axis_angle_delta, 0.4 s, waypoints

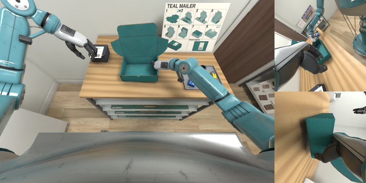R 586 -137 65, 77 -1 -64, 1 100 0, 10, tips 17 37 124, 21 63 124, 4 61 127. L 479 232 226, 9 0 -100, 1 100 0, 29, tips 15 -25 125, 21 -69 125, 4 -69 125. Base. Head 0 62. Camera 125 0 548, 47 0 -88, 0 -100 0

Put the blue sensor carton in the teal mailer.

right position: -3.7 -6.0 6.1; rotation: 0.22 0.80 -0.56 12.4; gripper: 5.1; thumb: -0.2 -2.4 0.0; index: 0.0 2.5 0.1; middle: 0.0 1.9 -0.2
left position: 0.0 0.0 0.0; gripper: 2.9; thumb: 0.1 0.0 0.0; index: 0.0 0.0 0.0; middle: 0.0 0.0 0.1
base: 0.0 0.0 0.0
